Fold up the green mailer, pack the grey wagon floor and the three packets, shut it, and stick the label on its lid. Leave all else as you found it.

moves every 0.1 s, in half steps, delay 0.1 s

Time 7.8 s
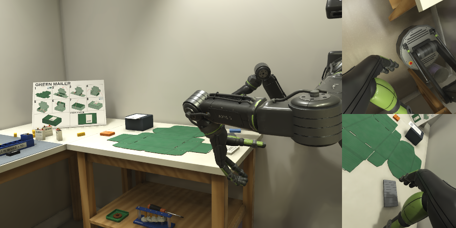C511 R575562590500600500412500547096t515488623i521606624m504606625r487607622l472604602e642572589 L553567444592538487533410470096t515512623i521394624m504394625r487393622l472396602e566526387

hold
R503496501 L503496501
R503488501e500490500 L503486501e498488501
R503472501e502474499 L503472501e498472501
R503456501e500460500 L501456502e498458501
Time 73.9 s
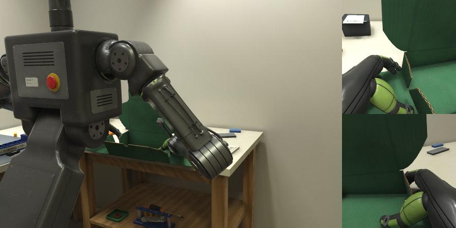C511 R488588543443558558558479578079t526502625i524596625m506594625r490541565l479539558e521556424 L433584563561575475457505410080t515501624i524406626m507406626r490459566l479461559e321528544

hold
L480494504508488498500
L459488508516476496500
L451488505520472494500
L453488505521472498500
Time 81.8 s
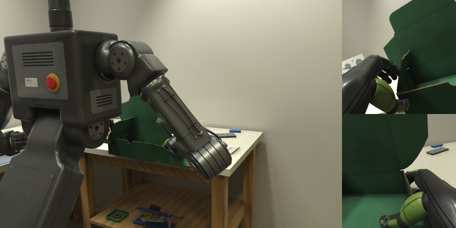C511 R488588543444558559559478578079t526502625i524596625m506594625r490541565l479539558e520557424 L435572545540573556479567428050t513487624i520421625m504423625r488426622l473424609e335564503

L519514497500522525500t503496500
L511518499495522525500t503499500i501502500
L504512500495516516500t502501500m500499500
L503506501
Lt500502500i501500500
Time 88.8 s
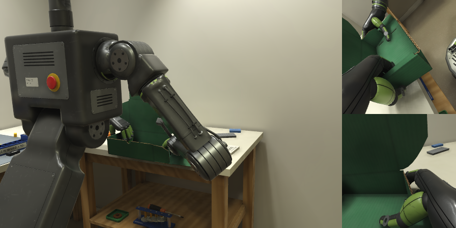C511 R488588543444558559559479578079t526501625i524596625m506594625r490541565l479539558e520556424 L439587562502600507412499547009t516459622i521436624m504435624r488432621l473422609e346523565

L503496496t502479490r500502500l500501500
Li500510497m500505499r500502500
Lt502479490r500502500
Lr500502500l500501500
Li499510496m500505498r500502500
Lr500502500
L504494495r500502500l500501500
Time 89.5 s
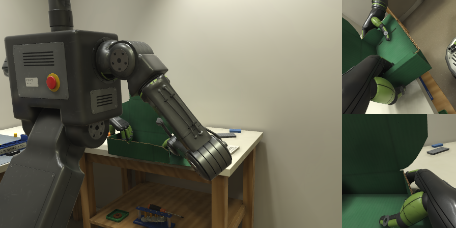C511 R488588543444558559559479578079t526501625i524596625m506594625r490541565l479539558e520556424 L439587562502600507412499547004t516457622i520438624m504438624r488437621l473424609e346523565

Li500510497r500502500
L505494497
Lr500502499l500501500
Lm500506498
hold
Ll500501500
Lt502478490
Lt501486494i500507498m501504499r500501500
Lt500497499i500502500m500501500r500501500
Lt500501500i500498500m500499500r500498500l500498500
Lt500503500i500496500m499496500r500496500l500495500
Lt500508500i500493500m500493500r500493500l500492500
Lt499515500i500492500m500492500r500493500l500495500
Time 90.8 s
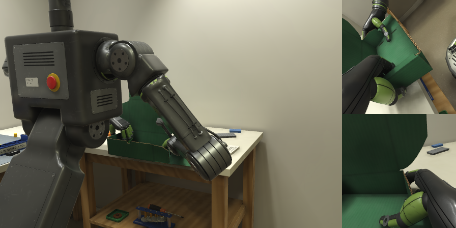C511 R488588543444558559559478578079t526501625i524596625m506594625r490541565l479539558e520557424 L440587562503600507412499547010t516462623i521437624m504437624r488436621l473423609e346523565

Lt499516501i500495501m500495501r500495501l500501500
Lt499509501m500498501l500505500
Ll500506500
Ll500505500
L497500499
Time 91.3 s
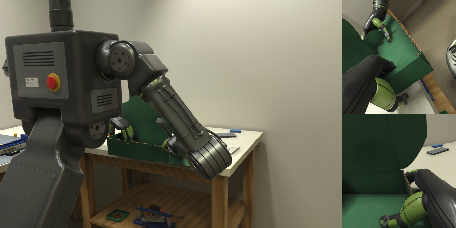C511 R488588543444558559559478578079t526501625i524596625m506594625r490541565l479539558e520557424 L440586562503600507412499547033t515477624i521429626m504429625r488428622l473424609e347523565

Lm500499500
L498490501
L500460500
L498432501
L494422501
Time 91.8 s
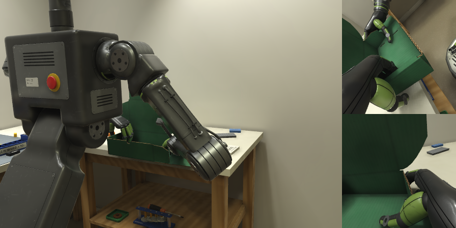C511 R488588543444558559559478578079t526501625i524596625m506594625r490541565l479539558e520557424 L440583562503600507412499547034t515477624i521429626m504428625r488428622l473426609e346521565

L487428500496500500500
L471450493482500500500
L464472487475502500500
L477486492483502498500
L494496497495500498500
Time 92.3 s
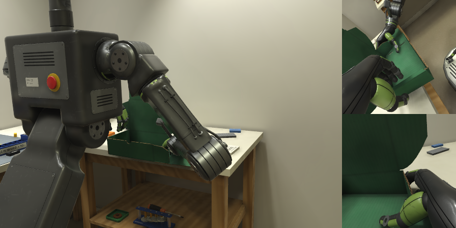C511 R488588543444558559559478578079t526501625i524596625m506594625r490541565l479539558e520557424 L434567560504600495412506547034t515477624i521429626m504428625r488428622l473426609e339515564

hold
hold
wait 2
L499498498
hold
hold
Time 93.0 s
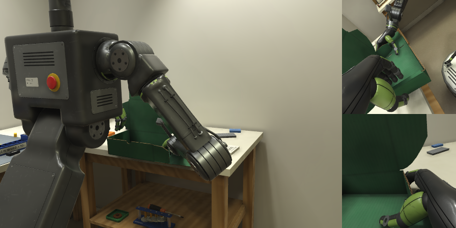C511 R488588543444558559559478578079t526501625i524596625m506594625r490541565l479539558e520557424 L433567560504600494412506547034t515477624i521429626m504428625r488428622l473426609e339515564

L500500500
L500504500
L500510500
L498514501
L497516499
L497516499
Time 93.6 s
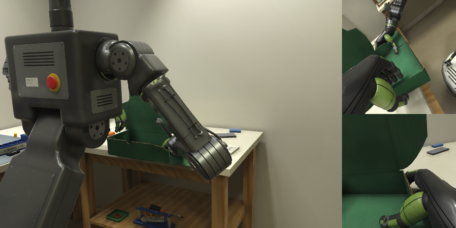C511 R488588543444558559559478578079t526501625i524596625m506594625r490541565l479539558e520557424 L433569560504600494412506547034t515477624i521429626m504428625r488428622l473426609e339517563

L498516501e498496501
L496520502
L495524503i500499500m500499502
L493530504
hold
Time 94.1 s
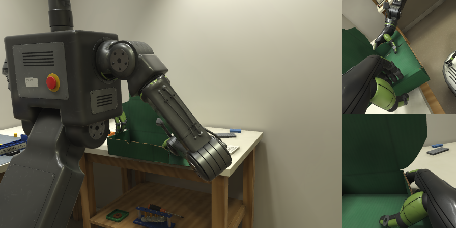C511 R488588543444558559559478578079t526501625i524596625m506594625r490541565l479539558e520557424 L434571560506600494412508547033t515477624i521430625m504430623r488428622l473426609e339516563

L491524505m500499504
L493508504
L495490503i500498500m500499504
L503478496i500499500m500499504
L519468488505498504500i500501500
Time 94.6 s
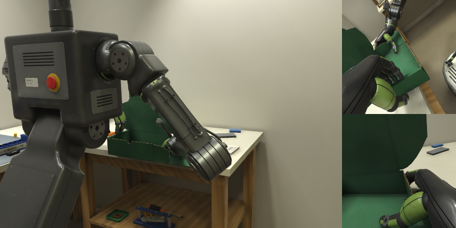C511 R488588543444558559559478578079t526501625i524596625m506594625r490541565l479539558e520557424 L433570560505600494412507547034t515477624i521428625m504428626r488429622l473426609e339515563

L550474474514498506500i500501500m500500499
L573492459523500508500m500501498
L579514456522500507500
L571532463515500503500m500500499
L545552474
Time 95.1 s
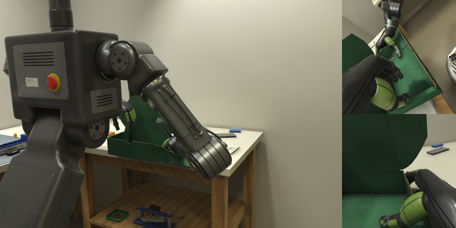C511 R488588543444558559559478578079t526501625i524596625m506594625r490541565l479539558e520557424 L447568553500600507412496547034t515477624i521429625m504429626r488429622l473426609e353516569

L520568487
L506570495500500500500
L501562497e505524493
L498544501
L498526501
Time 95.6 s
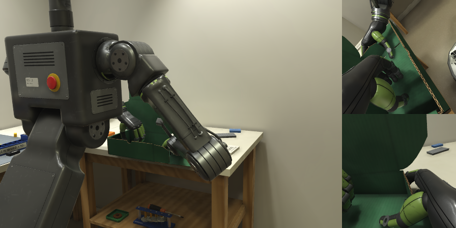C511 R488588543444558559559478578079t526501625i524596625m506594625r490541565l479539558e520557424 L453586549498600510412494547034t515477624i521429625m504428625r488429622l473426609e362525568

L499518498
L498518501
hold
L495516503i500496501
Li500495502
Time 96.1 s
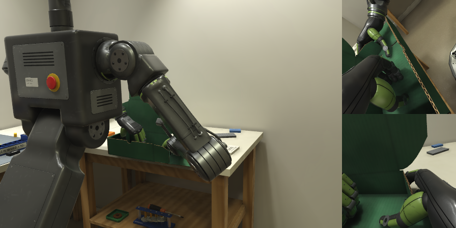C511 R488588543444558559559478578079t526501625i524596625m506594625r490541565l479539558e520557424 L454588549500600509412496547032t515477624i521432624m504429625r488429622l473426609e362526568

Li500494502
R502514499 Li500493502
R504506503 Li500492502
R505498506 Li500491502
R508490507498500496500
R512486505496496497500 Li500490502
R521486498489486501500t495501500 Li500489503
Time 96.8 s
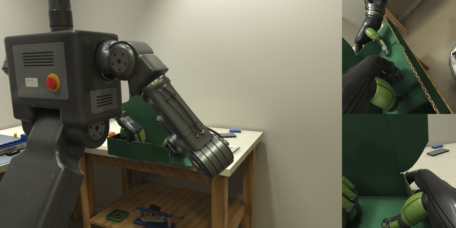C511 R489586544444560557558479579080t516499624i524594626m506594625r490541565l479539558e524555425 L454588549500600509412496547032t515477624i521432624m504429625r488429622l473426609e361526568

R531490486483478502500m500501500r500500501l500500501
R539496480479474500500 L495516503i500488503
R538498478479474495500
R535498477482478491500 Li500487502
R528502476486480487500 Li500486502
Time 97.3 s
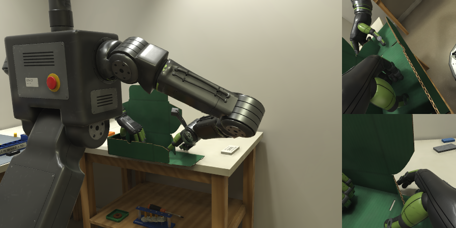C511 R497585538435569533539493592080t515499624i524594626m506594625r490541566l479539559e545527434 L454588549500600509412496547032t515477624i521432625m504429625r488429622l473426609e361526568

R511502469490478489500
R485502458495476494500 Li500485501
R465500464498476496500
R452500482500480500500 Li500484501
R447500503498484501500i500499500
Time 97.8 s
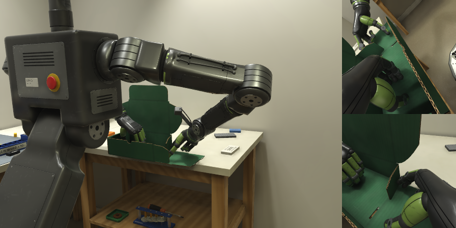C511 R493585529434573517519494598080t515499624i523594626m506594625r490541566l479539559e550514439 L454588549500600509412496547033t515477624i521431625m504429625r488429622l473426609e361526568

R446500517498488501500 Li500484502
R475500509500496500500 Li501483502
R525500482500502500500i501501499
R560500464500508500500 Li500483502
R569498459500512500500 Li500483502
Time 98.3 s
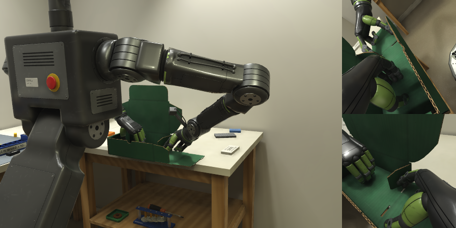C511 R493585527434573515517495598080t515499624i524593625m506594625r490541566l479539559e551512440 L454588549500600509412496547033t515477624i521430625m504429625r488429622l473426609e361526568

R557500459500514500500i500501500
R537500467500514500500 Li500482502
R525502471500514500500
R520500474500514500500
R508500477498512501500 Li500482502
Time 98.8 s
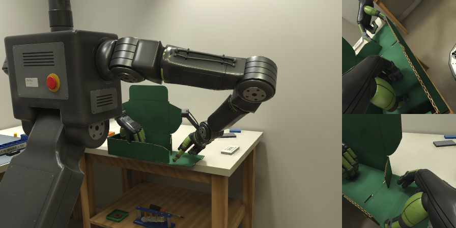C511 R503586518436573524530495595080t515499624i524595625m506594625r490541566l479539559e548511424 L454588549500600509412496547033t515477624i521430625m504429625r488429622l473426609e361526568

R496500484501508502500 Li500481502
R493500488500506500500
R497500486499508498500
R495498487500506500500
R493500488500506500500
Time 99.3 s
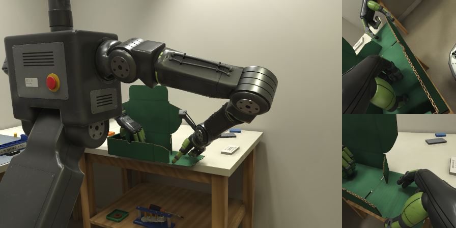C511 R502586514438573528537495593080t515499624i524595625m506594625r490541566l479539559e544516415 L454588549500600509412496547033t515477624i521430625m504429625r488429622l473426609e361526568

R494498489500508500500
R494502485500508500500 Li500480501
R493500486501506502500
R493500488500506500500
R481500499500512500500
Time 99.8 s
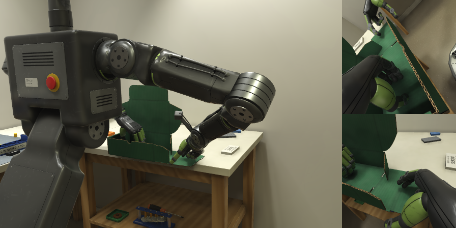C511 R501585510440573533543495590080t515499624i524595625m506594625r490541566l479539559e540519408 L454588549500600509412496547033t515477624i521430625m504429625r488429622l473426609e361526568

R464500510500524500500
R470500525500530500500e426604471 Li501479501
R488498542500532500500e432602495
R512498557500528500500e454582524
R534500564500522500500e476560540
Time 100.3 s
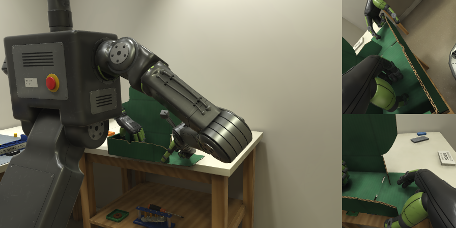C511 R496585517449573546562495578080t515499624i524594625m506594625r490541566l479539559e527538403 L453588549500600509412496547033t515477624i521429625m504429625r488429622l473426609e361526568

R522502554498506501500e501532545
R487500541500486500500e522510545
R462500531500472500500
R449500527500468500500
R446498526500476500500
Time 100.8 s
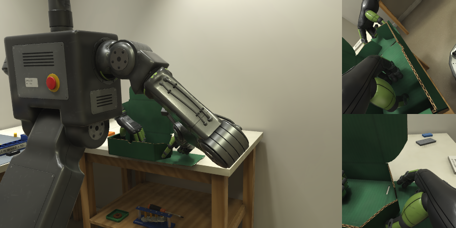C511 R494585529446574541556495583081t513499624i524594625m506594625r490541566l479539559e528546415 L454587550500600509412496547034t515477624i521428626m504429625r488429622l473426609e361526568

R448498525500488500500t503501500
R450500524501496502500t505500500
R450500524i501500501
R454498524t505498500
R458498522500504500500 Li500481501
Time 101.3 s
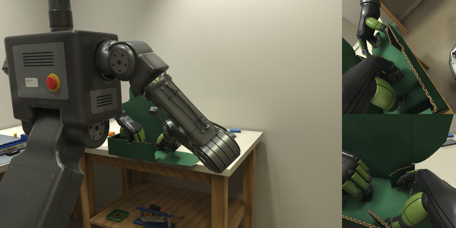C511 R479585536443573537549495587078t516501624i524594626m506594625r490541566l479539559e524555427 L454588550500600509412496547034t515477624i521428626m504429625r488429622l473426609e361526568

R470500516t502497500 Li500482501
R486500507
R511498494t500497500
R535496481
R553496472t499497499
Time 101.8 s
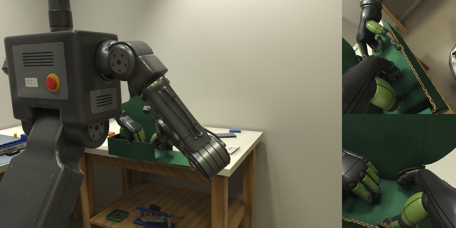C511 R478585537443573537550495586080t517499625i524595626m506594625r490541566l479539559e522556427 L454588550501600509412496547034t515477624i521428626m504429625r488429622l473426609e361526568

R555494471 Li501483501
R555494471t498498499i499500499
R552494470e541440470
R539494480t498499500e532452479
R519498492t499501501e512480493
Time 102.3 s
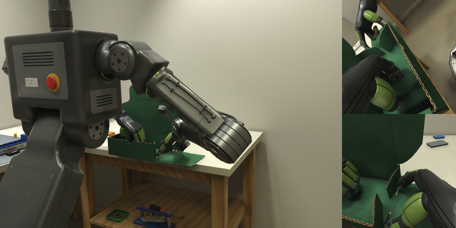C511 R492583529443573537550495586082t515497624i523594625m506594625r490541566l479539559e532542418 L454588550500600509412496547034t515477624i521428626m504429625r488429622l473426609e361526568

R504500500 Li501483501
hold
Rt500501500 Li501484501
hold
hold
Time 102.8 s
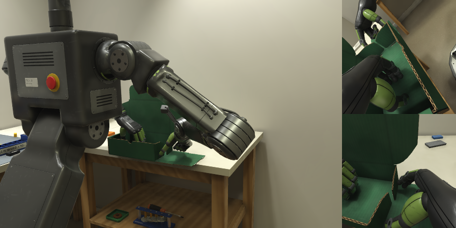C511 R492583529443573537550495586080t515499625i523594625m506594625r490541566l479539559e532542418 L454588550501600509412496547034t515477624i521428626m504429625r488429622l473426609e361526568

R503502501 Li500484501
hold
hold
hold
Re509490504
Re522476511 Li501484501
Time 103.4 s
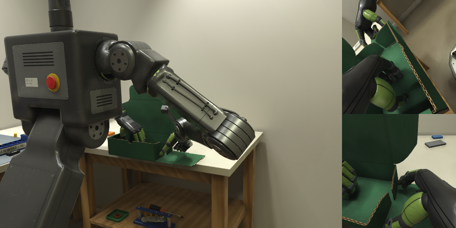C511 R492584529443573537550495586080t515499625i523594625m506594625r490541566l479539559e533541419 L454588550500600509412496547034t515477624i521428625m504429625r488429622l473426609e361526568

R503498501e528470515
Re526470516 Li501485501
Re524470516
Re523470517
Re519474515
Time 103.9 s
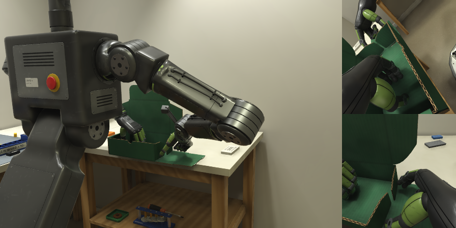C511 R492584529443573537550495586080t515499625i523594625m506594625r490541566l479539559e540533423 L454588550500600509412496547034t515477624i521428625m504429625r488429622l473426609e361526568

hold
hold
R515494485506512495500
R528488472512524489500
R531488464515528485500
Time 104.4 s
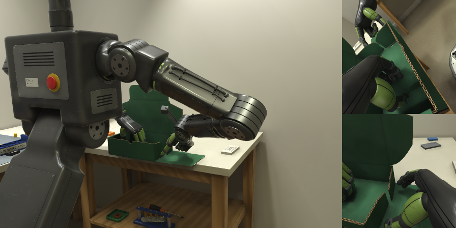C511 R496582526450574545557489581080t515499625i523594625m506594625r490541566l479539559e539532418 L454588550500600509412496547034t515477624i521428625m504429625r488429622l473426609e361526568

R529488465514528484500
R521492466512524480500
R512498467512520476500e469514462
R504502469510516472500 Li500485502
R498502470508514469500
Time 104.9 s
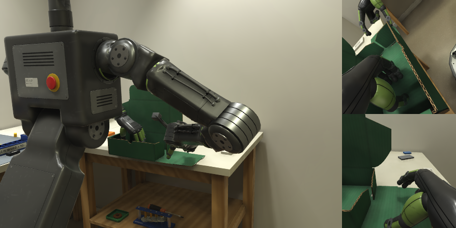C511 R501581517477575562568468566080t515499625i523594625m506594625r490541566l479539559e530535406 L454588550500600509412496547034t515477624i521428625m504429625r488429622l473426609e361526568

R495502469508514469500
R492504468508514469500
R491506466507514469500
R491506466507514469500
R492508468508514469500
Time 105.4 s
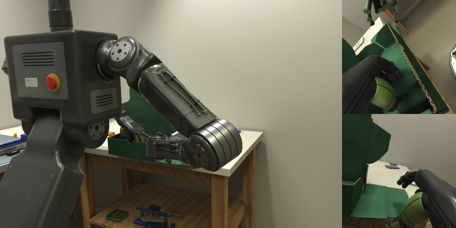C511 R501582508508573568563443553080t515499625i523594625m506594625r490541566l479539559e518542398 L454587549501600509412496547034t515477624i521429626m504429625r488429622l473426609e361526568

R489512467508512469500 Li501485501
R489522465508506469500
R485534463508500469500
R485548463509494470500
R486558465511490469500
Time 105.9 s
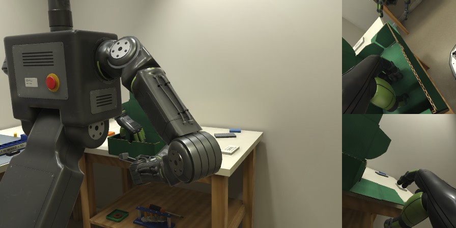C511 R498589497531561573545423545080t515499625i523594625m506594625r490541566l479539559e508546394 L454588550501600509412496547034t515477624i521428626m504429625r488429622l473426609e361526568

R489568470509488470500
R493576479507486471500 Li501485501
R499588489508488476500
R504588500507492483500
R505558504504496491500
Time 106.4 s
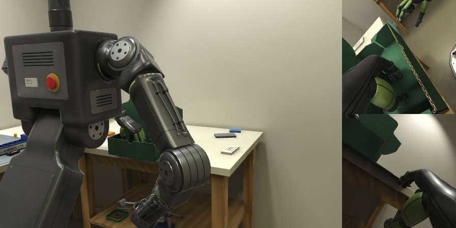C511 R496610492536545582520411541080t515499625i523594625m506594625r490541566l479539559e503556401 L454588550501600509412496547034t515477624i521428625m504429625r488429622l473426609e361526568

hold
Li501486501
hold
hold
hold
R503502501
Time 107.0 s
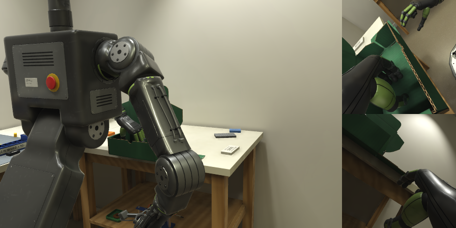C511 R497613493536545582519411541080t515499625i523594625m506594625r490541566l479539559e502557402 L454588550500600509412496547034t515477624i521428625m504429625r488429622l473426609e361526568

hold
Li501487502
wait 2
Ri500501500
Rt500497500i500504501m500502500r500500503l500499501
Rt500493499i499507500m499506500r499501525l501497514
Rt500491499i498505500m498509500r497526550l499510538
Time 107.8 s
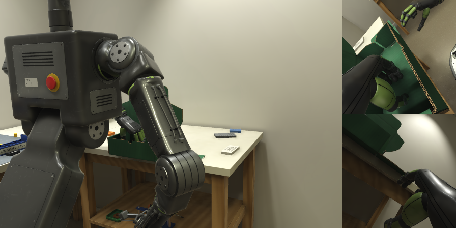C511 R497613493536545582519411541087t515496624i523599626m506597625r490539574l479537564e502557402 L454588550501600509412496547034t515477624i521429625m504429625r488429622l473426609e361526568

Rt500492499i498507499m498509500r496559549l494541546
Rr499558527l492562527
Rr501533506l494552503
Rr501514498l499523495
Rr500509499l501508497
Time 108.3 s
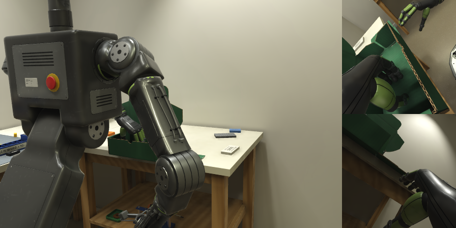C511 R497613493536545582519411541096t515488623i521606624m504606625r488600623l472599604e502557402 L454588550501600509412496547034t515477624i521429625m504429625r488429622l473426609e361526568

hold
Rl500503499
Rl499503499
hold
hold
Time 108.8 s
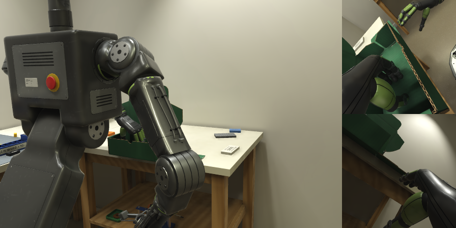C511 R497613493536545582519411541096t515488623i521606624m504606625r488607622l472604602e502557402 L454588550501600509412496547034t515477624i521429625m504429625r488429622l473426609e361526568

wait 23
Li501487501
hold
Li501487502
hold
hold
hold
Li501487501
hold
hold
hold
hold
hold
hold
hold
hold
hold
hold
hold
hold
hold
hold
hold
hold
hold
hold
hold
R519498524t500508501i500494501m500495500r500495500l500497502
R536496547i500492501
R539486552m500495500 Li501487501
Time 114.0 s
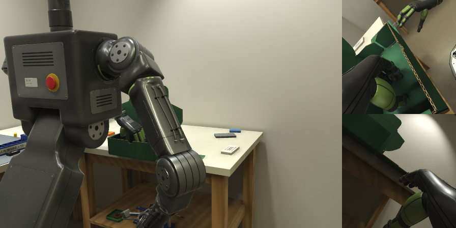C511 R499613496536545582519411541095t515493624i521602625m504603625r488604622l471603603e502557403 L454588550501600509412496547034t515477624i521429626m504429625r488429622l473426609e361526568

R530474545499498503500i500499500m500499500r500495500l501496502
R515454528499494507500i500499500m500497500
R501436511499492512500m500497500
R488430502498492517500m500497500
R479432502496492522500
